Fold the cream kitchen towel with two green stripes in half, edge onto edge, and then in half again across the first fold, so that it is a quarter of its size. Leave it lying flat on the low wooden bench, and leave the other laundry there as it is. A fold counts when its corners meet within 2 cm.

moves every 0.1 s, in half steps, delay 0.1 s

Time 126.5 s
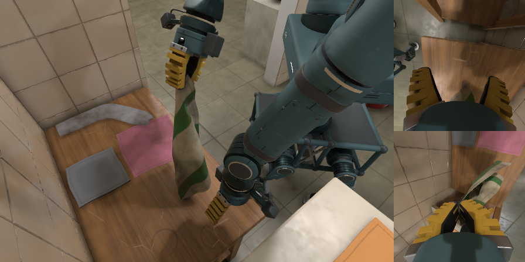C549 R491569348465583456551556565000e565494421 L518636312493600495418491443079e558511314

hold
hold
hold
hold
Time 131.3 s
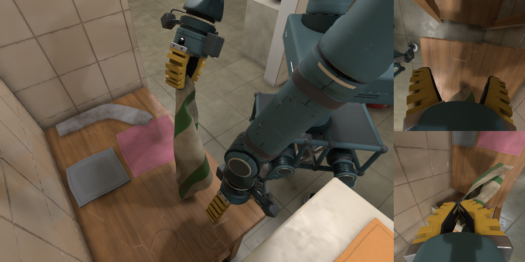C549 R491569348465583456551556565000e565494421 L518636314489599491416486448079e555509317

L506496532485522509500e516502489
L505496531484522511500e535514470
L501496529484522511487e532518470
L501494540478528513500e523522474
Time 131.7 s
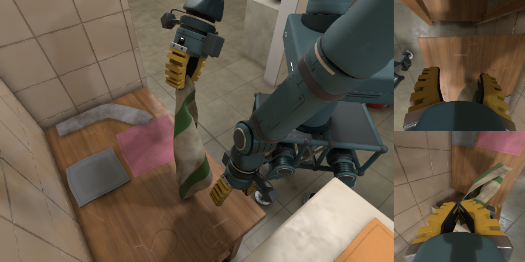C549 R491569348465583456551556565000e565494421 L519635321480596482410475463052e559510314

L501492557471540517489
L496488568464546520500
L489484575458548519494
R499500502 L480480575455546517500
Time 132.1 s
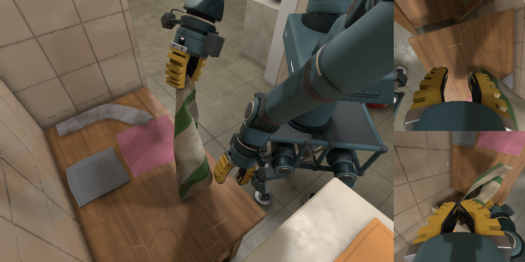C549 R491569348465583456551556565000e565494421 L519633332464589471408461494039e560515311

L476478574451544515494
L471478571448542513500e415554540
L468478572446540512496e411558549
Re493500507 L468472565449536511500
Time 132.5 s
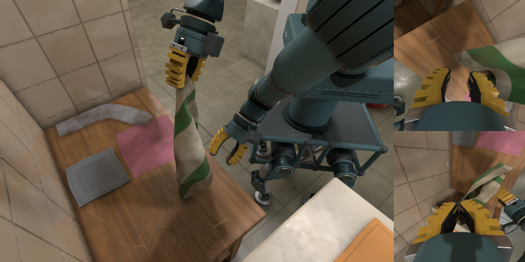C549 R491569348465583456551556565000e565494421 L513628349442569456419458541032e541527319

L468464560449532511497e426540560
L471460548451526512500e448542543
L473458537453520511500e468546525
L480468521469510509500e492538498
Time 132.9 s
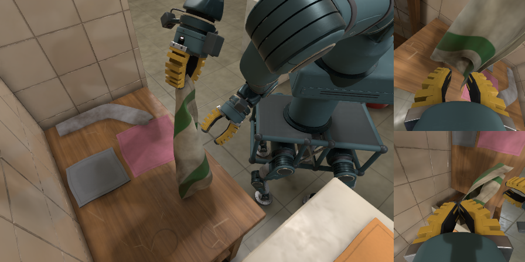C549 R491569348465583456551556565000e564494422 L507620359428547449433471568031e530535328

L490482508485504505500e510530480
Le520528470
L498498499497500501500e517524475
L492488509488504504500e497514498
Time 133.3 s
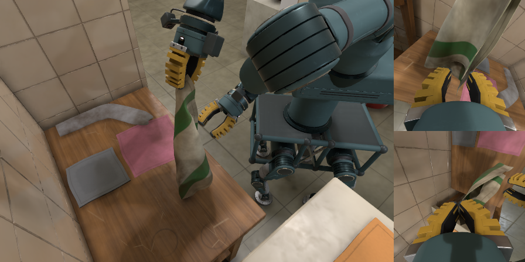C549 R491569348465583456551556565000e564494422 L506618361426542447435475571031e532540325

L486478515480508506500e481504519
L490482513485506505500
hold
hold
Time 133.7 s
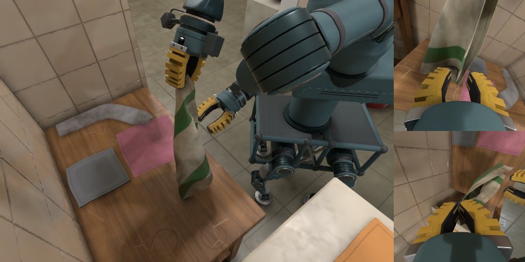C549 R491569348465583456551556565000e564494422 L504614363423535446438480576031e530542327

hold
L493504493500500500496
L485506486
L481506481
L482506484
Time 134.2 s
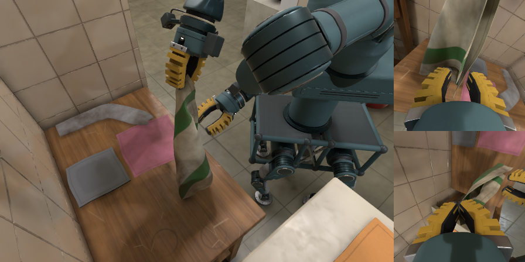C549 R491569348465583456551556565000e564494422 L502615361423534446438480576030e531541326

L482506484
L481504486
L482504487
L486504489500500500482
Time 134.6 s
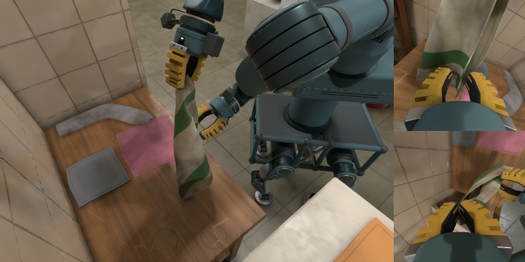C549 R491569348465583456551556565000e564494422 L498616358423534446438480576028e532539325

L490504494
L494502499500500500485
hold
L499498502
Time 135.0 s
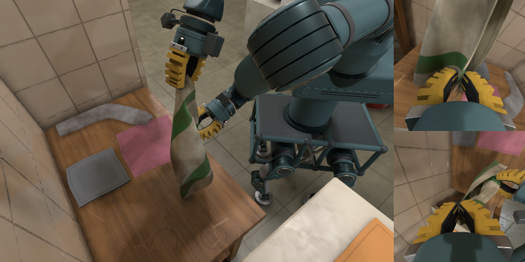C549 R491569348465583456551556565000e564494422 L496617357423534446438480576001e532539325

hold
L499500502
hold
hold
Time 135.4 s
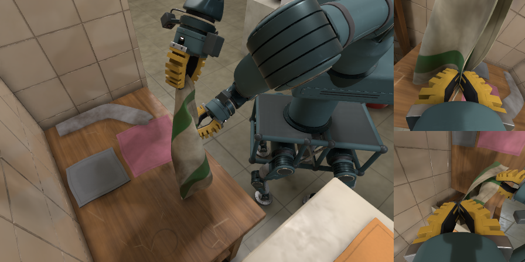C549 R491569348465583456551556565000e564494422 L496617357423534446438480576001e532539325

hold
hold
hold
hold
